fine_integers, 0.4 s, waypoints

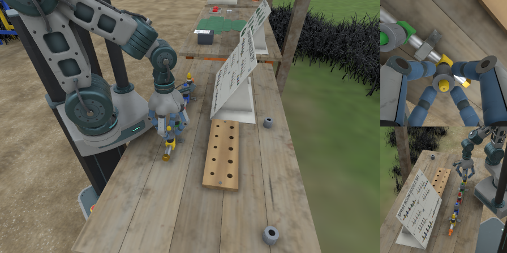R 285 170 100, 0 0 -100, 63 -78 0, 39, tips 0 -29 157, 29 0 157, 0 29 158, -29 0 158. Base. Camera 776 -108 588, -61 46 -65, 61 79 -2
28496,16997,10025,29612,10472,-40,3923,0,-2948,15744,2917,0,15723,0,2875,15768,-2910,0,15798,0,0,0

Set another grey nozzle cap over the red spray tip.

28495,17004,10925,29622,10452,-40,4435,0,-3194,15751,3255,0,15727,0,3204,15773,-3151,0,15791,-7,0,5
